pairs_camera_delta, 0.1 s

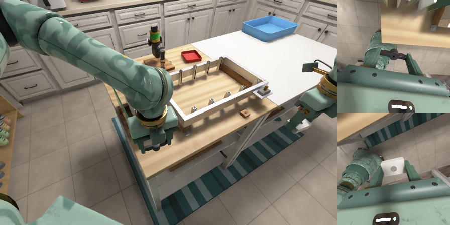R 384 29 451, 0 65 76, 94 -27 22, 55. L -37 92 441, 0 66 75, 94 -27 23, 67. Base. Camera 540, 0 -66 -75

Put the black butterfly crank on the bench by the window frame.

R: position x=+0 y=+0 z=+0 rotation rx=-0.1 ry=+0.0 rz=+0.0 grip=-10 | L: position x=+0 y=+0 z=+0 grip=-10 | base forward=+8 left=-8 turn_left=+0.3
